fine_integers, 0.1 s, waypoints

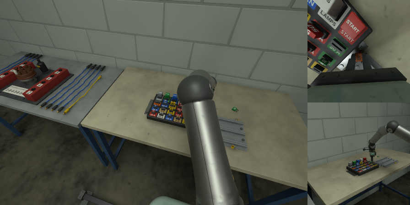R 638 67 22, 0 1 -100, 76 -65 0, 20. Base. Camera 11 173 688, 67 20 -71, 28 -96 0
63776,6740,2229,-28517,-13060,-32,2023,0,0,0

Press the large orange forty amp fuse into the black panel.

65249,6342,4129,-29312,-11168,-37,0,-7,-49,0
